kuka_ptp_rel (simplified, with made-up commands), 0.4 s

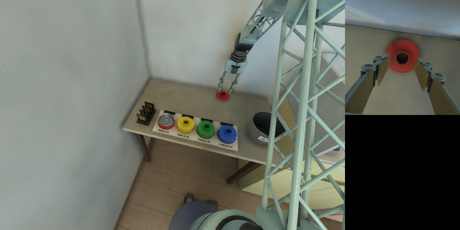R joints -3 52 85 0 44 3, 918 50 78, -1 0 -100, 0 -100 0, 62. Torso joints 155. Base. Camera 52 230 758, 60 16 -79, 26 -97 0

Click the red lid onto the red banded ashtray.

PTP_REL {A1 -0.02, A2 1.52, A3 0.41, A4 0.00, A5 -1.98, A6 0.02}
